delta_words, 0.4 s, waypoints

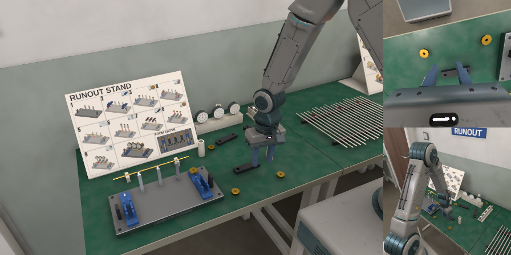R 190 592 694, -1 100 1, -96 -1 -27, 40. Base. Camera 668, -3 55 84, 100 6 0

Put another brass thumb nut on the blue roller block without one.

R right 66 down 22 near 1 ccw 21 tipright 1 B500500500
